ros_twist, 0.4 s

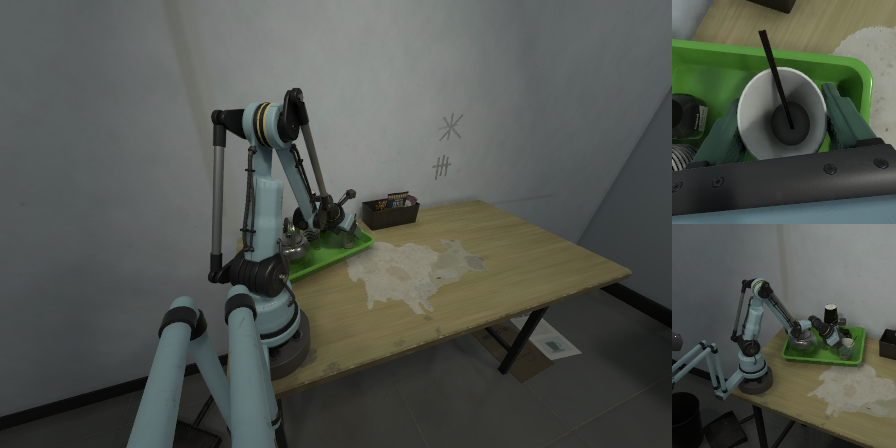R 295 316 809, 54 38 -75, 58 -82 0, 70. Camera 28 -354 1243, 27 83 -49, 95 -31 0

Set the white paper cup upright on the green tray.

twist: {linear: {x: 0.001, y: 0.002, z: 0.000}, angular: {x: 0.00, y: 0.00, z: 0.00}}
gripper: {position: 0.094}
